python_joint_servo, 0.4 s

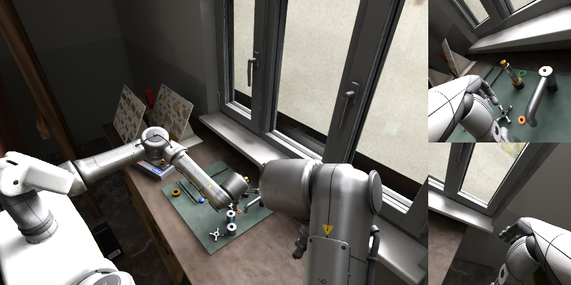R joints 86 109 -47 102 -89 98 -136, 454 -483 1223, 0 1 -100, 88 -48 0, 104, tips 9 -10 133, 25 112 135, 7 113 135, -11 113 131. L joints 93 16 -91 88 71 -101 143, 651 -60 855, -1 1 -100, -62 -79 0, 30, tips 14 -19 122, 17 -83 123, 7 -47 80, -11 -44 71. Torso joints 624. Base. Camera 101 -566 1690, 55 61 -57, 71 -70 -5
right.servo_j([1.510, 1.909, -0.814, 1.789, -1.554, 1.702, -2.379])
right.gripper.move(0.104)
right.move_thumb(0.009, -0.010, 0.133)
right.move_index(0.025, 0.112, 0.135)
right.move_middle(0.007, 0.113, 0.135)
right.move_ring(-0.011, 0.113, 0.131)
left.servo_j([1.624, 0.273, -1.594, 1.532, 1.236, -1.766, 2.489])
left.gripper.move(0.030)
left.move_thumb(0.014, -0.019, 0.122)
left.move_index(0.017, -0.083, 0.123)
left.move_middle(0.007, -0.047, 0.080)
left.move_ring(-0.011, -0.044, 0.071)
torso.move(0.624)
base.move(0.000, 0.000, 0.000)

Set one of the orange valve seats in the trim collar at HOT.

right.servo_j([1.511, 1.908, -0.813, 1.786, -1.553, 1.704, -2.381])
left.servo_j([1.600, 0.252, -1.608, 1.509, 1.213, -1.748, 2.500])
left.move_thumb(0.014, -0.018, 0.122)
left.move_index(0.017, -0.082, 0.123)
left.move_middle(0.007, -0.047, 0.079)
torso.move(0.623)
base.move(0.000, 0.000, -0.001)
